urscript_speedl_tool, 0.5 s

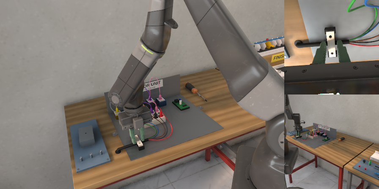R -66 522 651, 0 100 0, 93 0 36, 24. Base. Camera 1333, -4 46 89, 100 10 0

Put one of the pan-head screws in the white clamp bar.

speedl(in_tool([0.004, -0.091, -0.059, 0.00, 0.00, 0.00]), a=5)
rq_move(200)
set_base([0.000, 0.000, 0.000])
